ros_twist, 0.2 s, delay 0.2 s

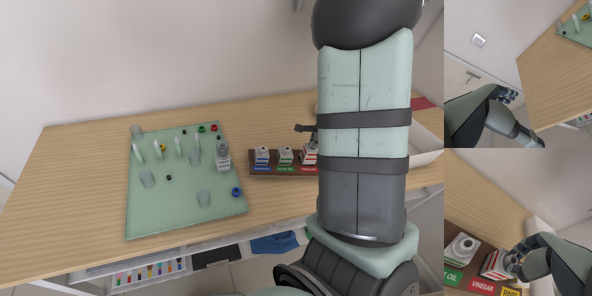R 331 -527 121, 0 0 -100, 59 -80 0, 12, tips 13 25 104, 21 50 105, 5 50 104, -8 36 47. L 457 326 204, 0 0 -100, -100 0 0, 81, tips 13 10 103, 18 -89 104, 3 -89 105, -11 -90 102. Base. Head -33 48. Camera 119 -43 598, 56 -36 -75, -54 -84 0

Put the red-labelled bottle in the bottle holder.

right_twist: {linear: {x: 0.000, y: -0.001, z: -0.053}, angular: {x: 0.00, y: 0.00, z: 0.00}}
right_gripper: {position: 0.000}
right_thumb: {thumb_x: 0.000, thumb_y: 0.000, thumb_z: 0.000}
right_index: {index_x: 0.000, index_y: 0.000, index_z: 0.000}
right_middle: {middle_x: 0.000, middle_y: 0.000, middle_z: 0.000}
right_ring: {ring_x: 0.000, ring_y: 0.000, ring_z: 0.000}
left_twist: {linear: {x: 0.000, y: -0.002, z: 0.001}, angular: {x: 0.00, y: 0.00, z: 0.00}}
left_gripper: {position: 0.081}
left_thumb: {thumb_x: 0.000, thumb_y: 0.000, thumb_z: 0.000}
left_index: {index_x: 0.000, index_y: 0.000, index_z: 0.000}
left_middle: {middle_x: 0.000, middle_y: 0.000, middle_z: 0.000}
left_ring: {ring_x: 0.000, ring_y: 0.000, ring_z: 0.000}
cmd_vel: {linear: {x: 0.000, y: 0.000}, angular: {z: 0.00}}
head: {pan: 0.00, tilt: 0.00}
